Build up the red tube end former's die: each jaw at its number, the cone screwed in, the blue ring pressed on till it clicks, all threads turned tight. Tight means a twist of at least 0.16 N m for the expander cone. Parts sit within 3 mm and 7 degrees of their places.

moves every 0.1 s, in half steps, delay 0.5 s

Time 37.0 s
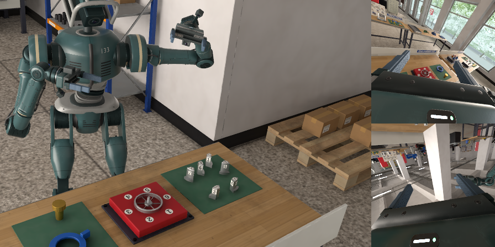C528 R432681642598507479521506598110e349745663 L516639663498507400402482501110e540689765

hold
B503499503
B512495509
B523491518
B535486527
B545483535
B552480540
B557479544
B560478547
B560478547
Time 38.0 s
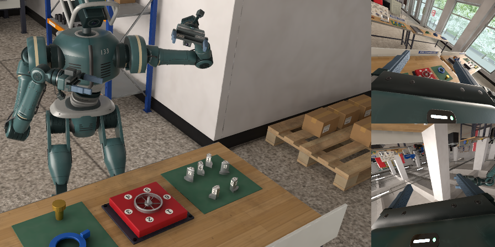C528 R436681636598507483517506598110e351745657 L518639660502507400402482497110e539689763

B558479545
B553481542
B546483537
B537486529
B527490521
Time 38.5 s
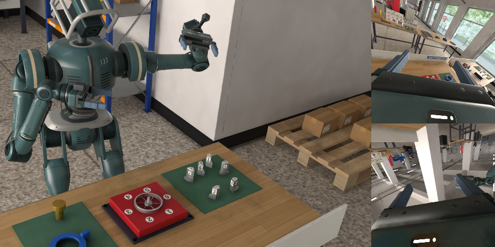C528 R452681610600507499501506600110e364745619 L529639647518507402403482481110e534689753

B515494512
hold
hold
hold
hold
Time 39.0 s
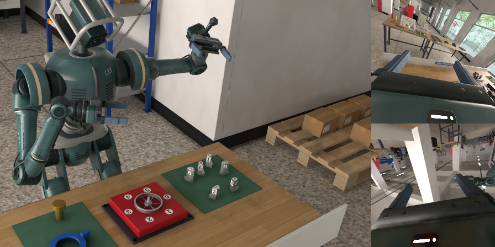C528 R469681590599507513487506599110e382745585 L541639637531507405407482468110e530689742

hold
hold
R491504494493500505500 L500516500504500501500
R482510485484498512500 L500536500510500500500
R473516477475496518500 L500566502518502501500
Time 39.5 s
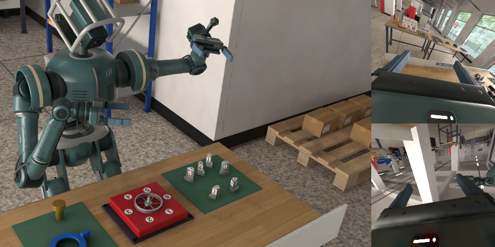C528 R470681589599507514486506599110e385745581 L542639637532507406407482467110e530689741

R468520473470496522500 L501590504526504500460
R464522470468494521500 L501606506530504501460
R464520470470492522500 L503612509532504501460
R464520472470492524500 L504614511534506501460
R464520472470490524500 L506614513536506502460
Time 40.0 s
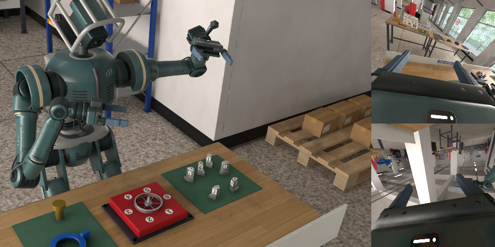C528 R468682587598514514484513598110e383743578 L542644637532512406407484466110e530692741

R462520472470488524500e471468477 L508612515536506504461
R462520470472488524500 L507612517534508503500
R464520470472486524500 L511612520534508503500
R464520470472484524460 L513610522536508502500e481516517
R462520472474484522460 L512610524536510504500e483508520
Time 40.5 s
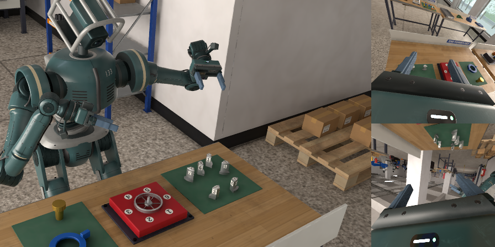C528 R458688579592537513473537589110e372733568 L543674639527539412406492467074e528708737

R460520471474482522460 L512610526534510505500
R462518472476482524465e462458486 L512608526534510505500
R462518472476480524500e456450487 L513606522534510505500
R460518469478480523500e453448490 L510604516528510504500
R460518469480478523500e450448494 L509596509522508503500
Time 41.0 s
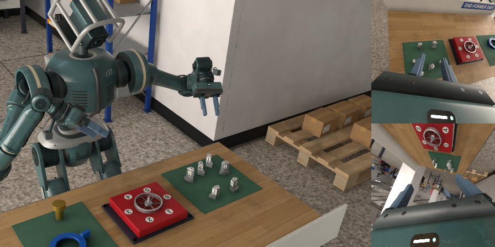C528 R448693571580559511452551572101e365724562 L546704644520566428404499473039e523717740

R460518471480478525500e456444495 L506572501514506502500
R460518471480476525500e460448498 L503544496
R460518471482476523500e472458500 L501520496502500500500
R460518471482476523500e478462500 L500506498
R460520471484474524500e482462501
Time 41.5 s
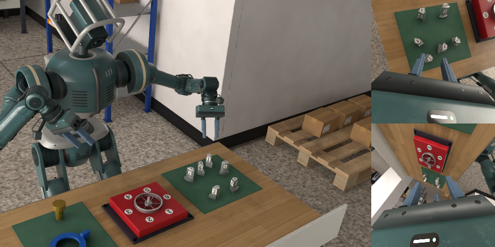C528 R438698563563577509430552549061e354713559 L549734650509585448402500482039e520718743

R460522469486474524500e484462501
R462530470486474524500e483470503
R466538472488474524500e489480502
R477540482493482517500e487486504
R487536490496490510500
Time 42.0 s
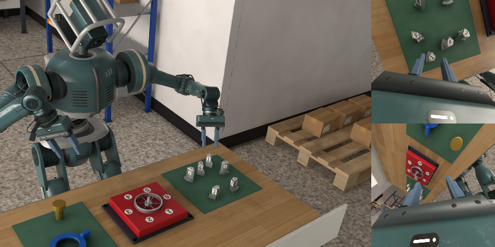C528 R427703555542590506411540521061e345700558 L549742650508587452401500484039e520718743

R495520495
R500506498498498502500
hold
hold
L500510500500502500500
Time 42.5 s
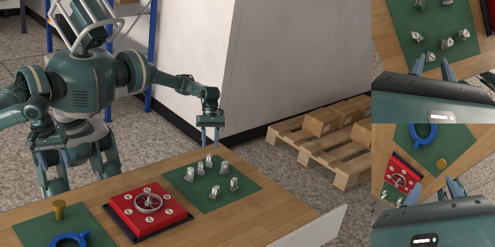C528 R419712548523597504403523499061e341693559 L549742650508587452401500484039e520718743

L500522498500506500492
L501538494500508500500
L502546490500510500500
L500540488
L500526490
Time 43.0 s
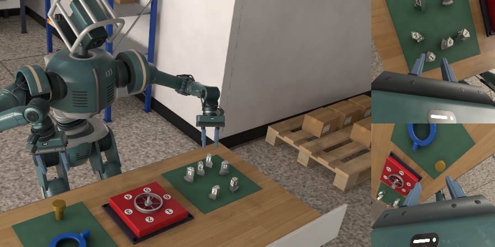C528 R418714548522598503403522497061e340694559 L549742650508587452401500484039e520718743

L501512494
L500504498
hold
L500500500500500500468
hold
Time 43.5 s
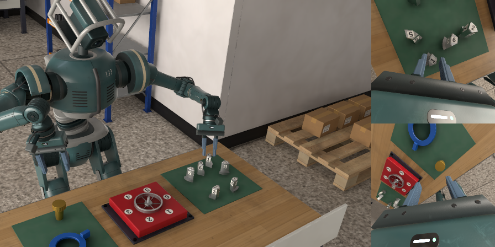C528 R419714548522598503403522497061e340694559 L550752648504587452400500490031e519720742

hold
hold
hold
hold
L500496500
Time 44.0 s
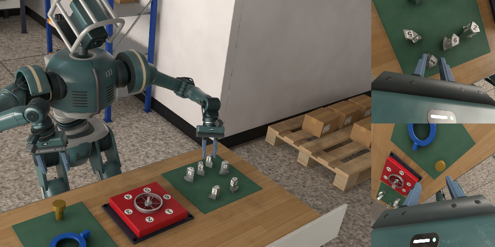C528 R418714548522598503403522497061e340694559 L550753647505587452401500490026e519720742

L500482500
L498464498
L494436489500506498500
L487416478500510498500
L477422466500510500500e543438474
L472440459500510500500e539444470
L471450455500512500500e533470459
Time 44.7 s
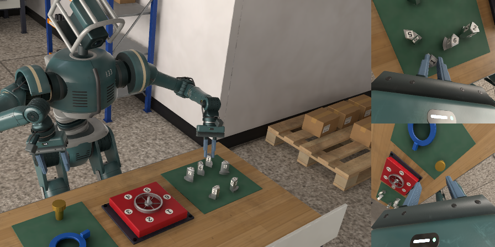C528 R419714548522598503403522497061e340694559 L550752647505588452401500490019e520720742

L464462444500512500500
L455472428500512500500
L447482415500514500500
L444486408498514500500
L442492408498514500500
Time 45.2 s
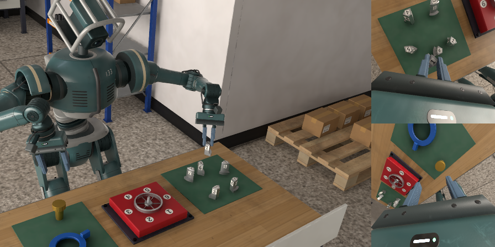C528 R418714548522598503403522497061e340693559 L545734640502588452400500497019e529707737

L440494407498514500500
L440494407498514500500
L442494410498512500500
L442494410498512500500
L442496410498514500500
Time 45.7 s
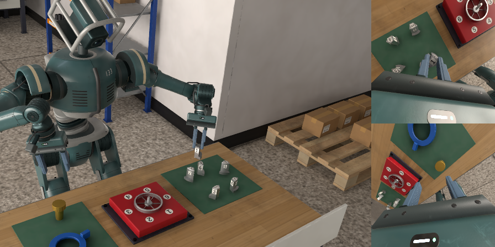C528 R419714548522598503402522497061e340693559 L534728620496588453400500509019e535716712

L442498408498514500500e469498404
L442500408498514500500e462496407
L442502410498514502500
L445504414498514502500
L456504432498512500500
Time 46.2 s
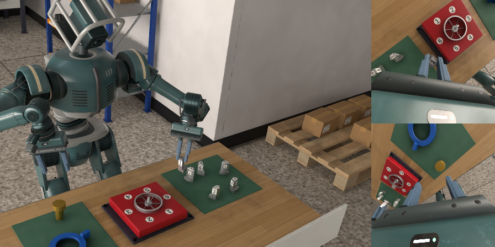C528 R419714548522598503402522497061e340693559 L518727595490588454402500521019e533719683

L471504455498508500500
L485502477
R500500502
L502498498
L502498500
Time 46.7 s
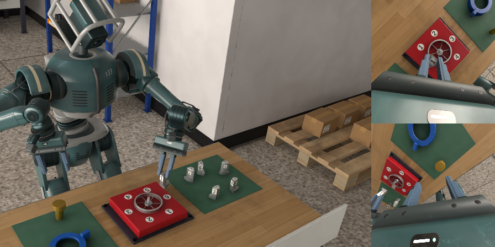C528 R419714548522598503403522497061e340693559 L503728570483588455406500534019e524716658

hold
L500506500500498500500
L500518498500496502500
L500532498
L500542500500498500500
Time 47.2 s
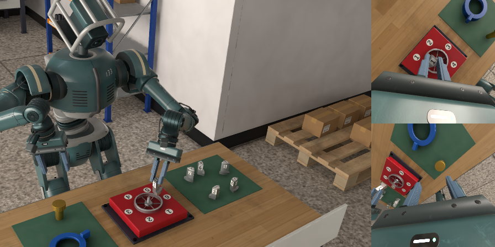C528 R418714548522598503403522497061e340693559 L499729563482588455407500538019e521715653

L500542502
L500536502
L500528500
L500520500
L500516500
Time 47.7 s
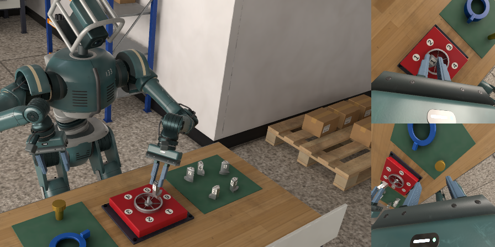C528 R418714548522598503403522497061e340693559 L499732563482587455407499536019e520717654

L500514500
L500510500
hold
hold
hold
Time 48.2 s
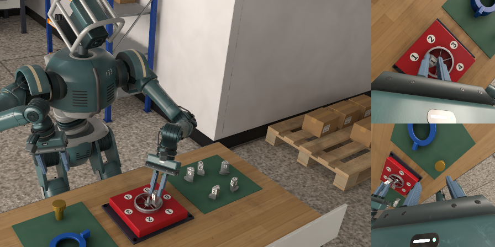C528 R418714548522598503403522497061e340693559 L499742563483587455407500536019e520721656

hold
L500496500500500500510
hold
L500494502
L502492502
L503480507
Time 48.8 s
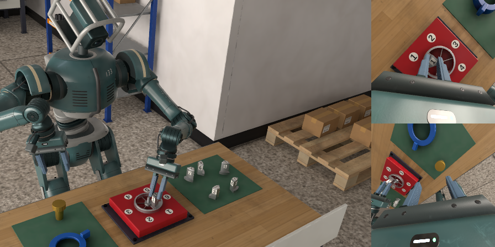C528 R418714548522598503403522497061e340693559 L499744563483588455407500535019e519722657

L506466513500498500500e506494503
L517452531500492500500
L532448552502484500500
L547466572502478500500
L555492588502478500511
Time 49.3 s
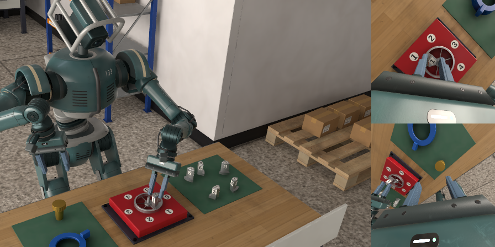C528 R418714548522598503403522497061e340693559 L499742563483587455407500535029e520722657

L558506594502478500500
L558506594502478500500
L557506596502480500500e523510595
L557508596502480500500
L558512594502478500500
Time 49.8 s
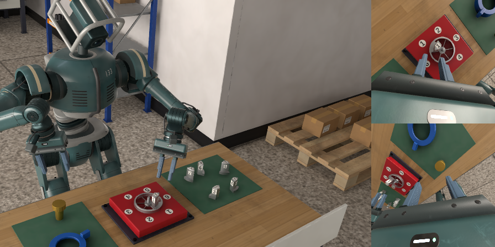C528 R418714548522598503403522497061e340693559 L507732577489588453403500523029e526720664

L558518594502478500500
L558526592500478500500
L556532590500480500500
L553538585498480500500
L546542578498482502500
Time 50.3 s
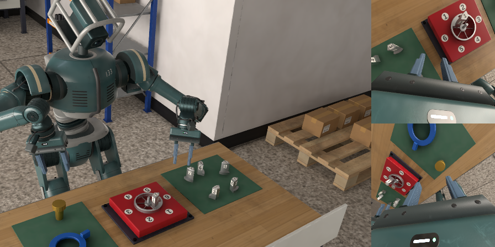C528 R418714548522598503403522497061e340693559 L522733603498588453400500503040e533722690

L533536560500488500500
L520524538500492500500
L512512516
hold
hold
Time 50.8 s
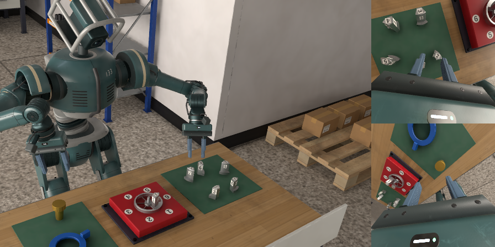C528 R418714548522597503403522497061e340693559 L536741628508587452401500484040e532716723

hold
L502518500500500500492
L502536500
L503540494
L502532488
L502520490
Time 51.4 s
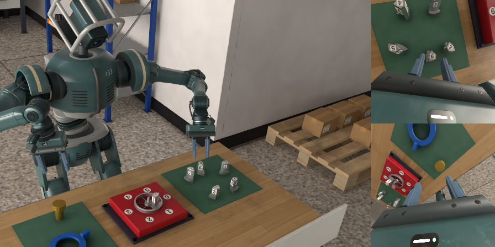C528 R418714548522598503403522497061e340693559 L540745635510587452402500479040e530707735

hold
hold
L500498500500502500468
hold
L502500500500500500500
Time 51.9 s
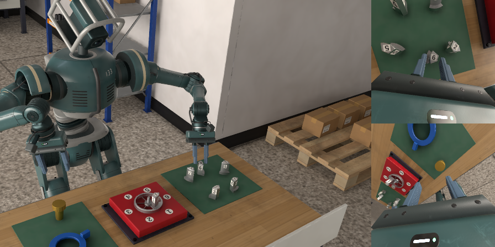C528 R418714548522598503403522497061e340693559 L541753633510587452402500479032e529711734

hold
L500498500
L502482500
L500462498
L494432489500496500500
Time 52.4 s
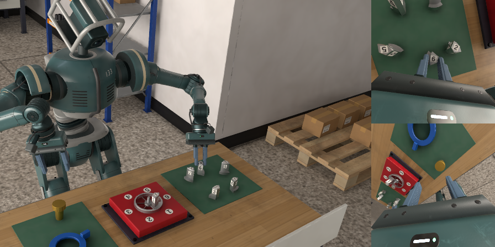C528 R418714548522598503403522497061e340693559 L541754633510587452402500480020e529712734

L485410479502490500500
L470408459502486500500
L457422440500484500500
L448448423500482500500
L441470414500482500500
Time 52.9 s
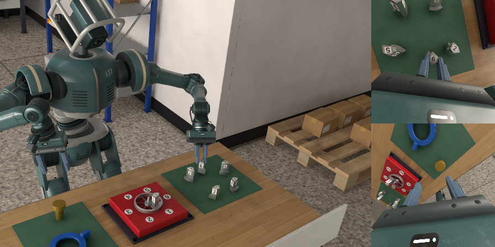C528 R419714548522598503403522497061e340693559 L541750633510587453402500479019e530711733

L435484411500484500500
L433492410498484498500e491498377
L433496410498484500500e495470392
L433496410498484500500e492456397
L435496411498484500500e482456398
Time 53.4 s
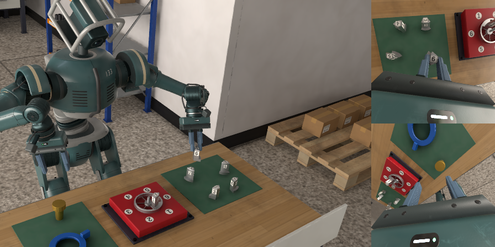C528 R418714548522598503402522497061e340693559 L532730620515588456406500466019e535717710

L435500411498484500500e471460400
L437504413498484500500e465460405
L440506419498484500500e457470414
L455506438498488502500
L472504461498492502500
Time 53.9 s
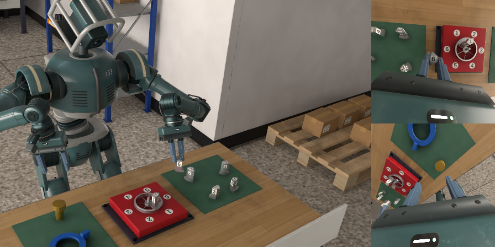C528 R418714548522598503402522497061e340693559 L515728595523588459412500452019e534715676

L487502482
hold
hold
hold
hold
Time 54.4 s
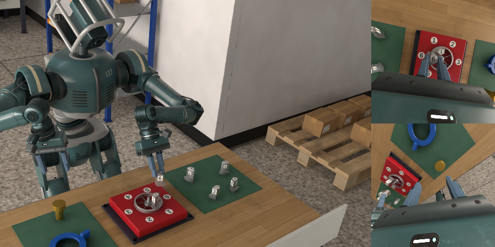C528 R418714548522598503403522497061e340693559 L500729573530587462420501439019e524706652

L500512500
L500524500
L500536500
L498542498
L498540500
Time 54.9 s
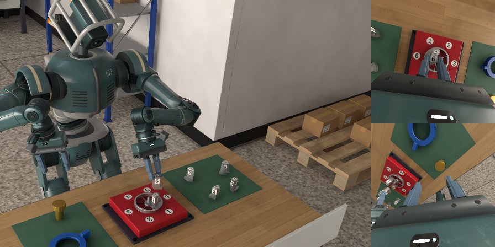C528 R418714548522598503403522497061e340693559 L498729571530587462421500438019e522706650

L500532500
L500524500
L500520500
L500516502
L500512502
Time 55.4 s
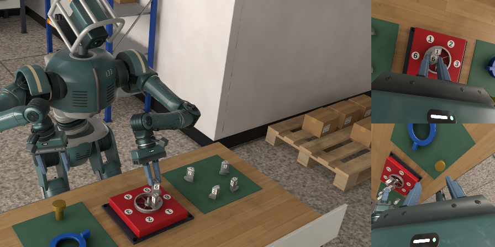C528 R418714548522598503403522497061e340693559 L498737570530587462421500438019e522709651

hold
hold
hold
L498498500500500500510
hold
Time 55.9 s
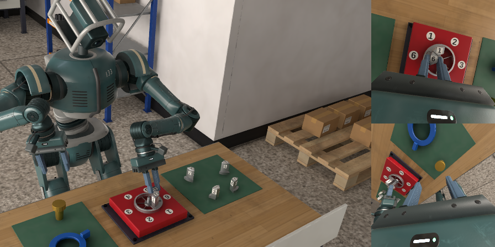C528 R418714548522598503403522497061e340693559 L499744570530587462421500438019e522713652

L500494502
L500490502
L497478506
L498466512502496502500
L518452525502486502500e517468505
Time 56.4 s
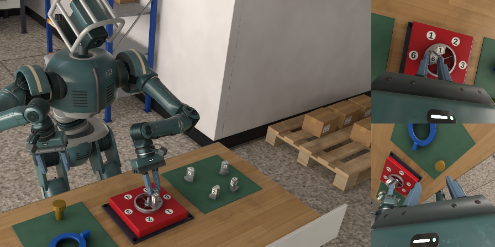C528 R418714548522598503403522497061e340693559 L499745570530587462421500438026e521713653

L542448541504476503500e534448518
L565468559504472503500e548450542
L580492572504470503500e549474563
L587504577504470503500e545494574
L585504576502470500511
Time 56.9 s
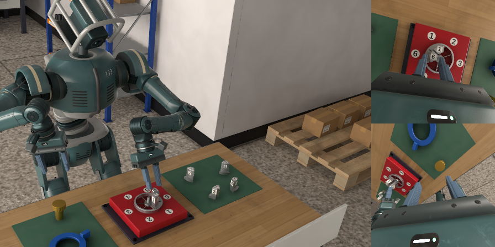C528 R418714548522598503403522497061e340693559 L498739572530588463423500436029e522711652

L585506576502470498500
L585504576502470498500
L587504577500470500500
L585506576500472498500
L585510576501472496500
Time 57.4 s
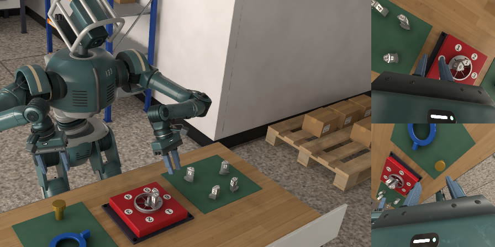C528 R418714548522598503403522497061e340693559 L517733591537589474442500418029e533702665

L583514574501472496500
L583524574499472496500
L581530574499472496500
L578534569499472496500
L571536562499476496500
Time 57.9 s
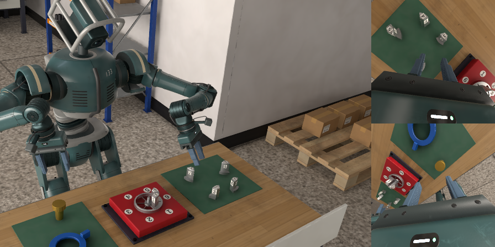C528 R418714548522598503403522497061e340693559 L540734612544589485467501406040e540702687

L551532547499482496500
L533522532499488496500
L516510515
hold
hold
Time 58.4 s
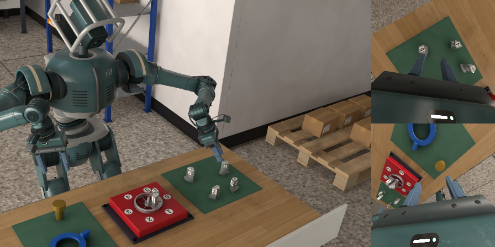C528 R418714548522598503403522497061e340693559 L561742633550587497493500400040e541701707

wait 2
L498516502500502500492
L498534502
L506540501
L512532500e500502500
L510518500
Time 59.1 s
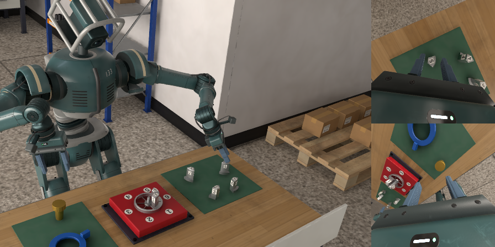C528 R418714548522598503403522497061e340693559 L568746638552586500500500400040e540701713

L504506501
hold
L500500500502502500468
hold
L500500500500500502500
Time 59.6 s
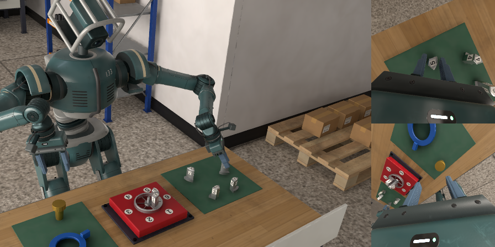C528 R418714548522598503403522497061e340693559 L569753639552585499499500400032e539703714

hold
L498496500
L498482500
L500464498500502500500
L497452495506510503500
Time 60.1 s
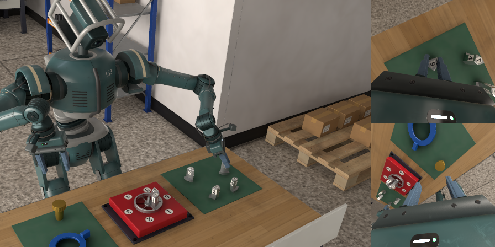C528 R418714548522598503403522497061e340694559 L569754639552586499498501400019e539703713

L491446494511520506500
L487450490515528508500
L483456489517532511500
L482462485516534513500
L480466485514534512500
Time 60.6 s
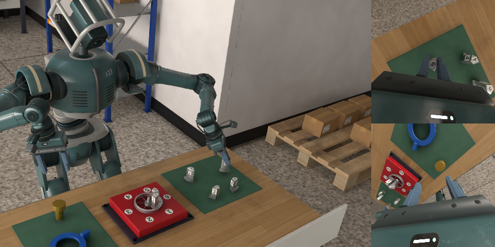C528 R418714548522598503403522497061e340694559 L569749639551586499497501400019e539702714

L479470482514534512500
L475472480514534512500
L471476479512534512500
L471480477510534512500
L470484475510534512500
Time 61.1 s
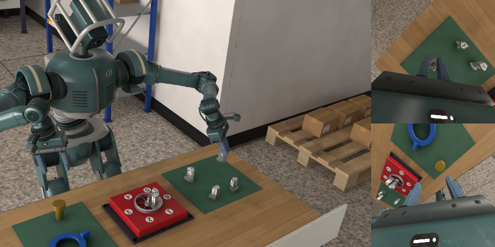C528 R418714548522598503403522497061e340694559 L565737635541591498468512406019e541698711

L468486475510536512500
L464492472508536511500
L462494470506536511500
L460496469506536511500
L460498469506536511500
